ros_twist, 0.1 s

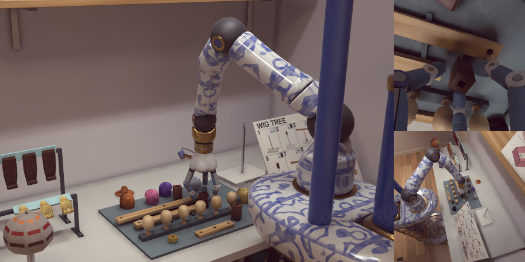R 482 73 55, 0 0 -100, -24 -97 0, 42, tips 0 -29 147, 25 15 147, -25 14 147. Base. Camera -736 963 747, 78 -55 -30, -58 -82 1

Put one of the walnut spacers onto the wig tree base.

twist: {linear: {x: 0.000, y: 0.000, z: 0.000}, angular: {x: 0.00, y: 0.00, z: 0.00}}
gripper: {position: 0.031}
thumb: {thumb_x: 0.000, thumb_y: 0.010, thumb_z: 0.000}
index: {index_x: -0.010, index_y: -0.005, index_z: 0.000}
middle: {middle_x: 0.010, middle_y: -0.005, middle_z: 0.000}
cmd_vel: {linear: {x: 0.000, y: 0.000}, angular: {z: 0.00}}
